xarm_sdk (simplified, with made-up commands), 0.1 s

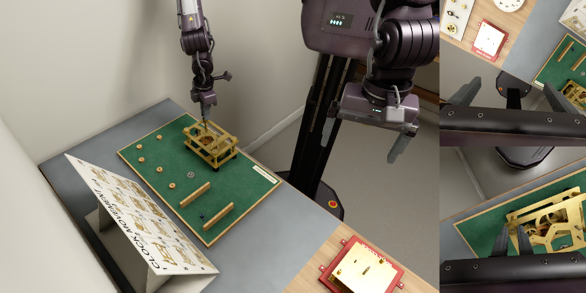R 251 -404 126, 0 -1 -100, 67 74 0, 15. L 540 62 407, 0 0 -100, 0 -100 0, 110. Base. Camera 999 -26 811, -64 -28 -71, -38 92 -2
right.set_servo_cartesian([250.8, -403.9, 126.5, -179.7, 0.2, 137.8])
right.set_gripper_position(118)
left.set_servo_cartesian([539.9, 62.1, 406.8, -179.9, 0.1, 0.0])
left.set_gripper_position(850)
base.move(0.0, 0.0, 0.0)

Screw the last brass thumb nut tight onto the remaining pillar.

right.set_servo_cartesian([251.1, -404.6, 126.5, -179.7, 0.2, 137.7])
right.set_gripper_position(87)
left.set_servo_cartesian([540.0, 62.0, 406.7, -179.9, 0.1, 0.0])
